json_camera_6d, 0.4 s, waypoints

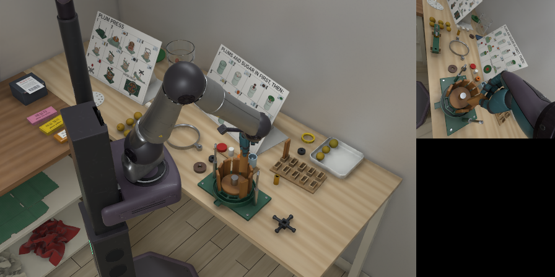R 122 42 1629, -2 75 66, -3 -66 75, 6, tips 15 36 125, 21 58 125, 3 56 124, -10 40 66, -22 39 59. Base. Camera 1391, 1 -73 -68
{"arm": {"position": [0.122, 0.042, 1.629], "rotation": [-0.999, 0.005, -0.039, -0.033, -0.664, 0.747], "gripper": 0.006, "thumb": [0.015, 0.036, 0.125], "index": [0.021, 0.058, 0.125], "middle": [0.003, 0.056, 0.124], "ring": [-0.010, 0.040, 0.066], "little": [-0.022, 0.039, 0.059]}, "base": [0.000, 0.000, 0.000]}

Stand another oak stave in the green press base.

{"arm": {"position": [0.091, 0.070, 1.616], "rotation": [-0.992, -0.099, 0.071, 0.119, -0.649, 0.752], "gripper": 0.000, "thumb": [0.014, 0.043, 0.123], "index": [0.022, 0.055, 0.125], "middle": [0.004, 0.052, 0.122], "ring": [-0.010, 0.040, 0.066], "little": [-0.021, 0.039, 0.059]}, "base": [0.000, 0.000, 0.000]}
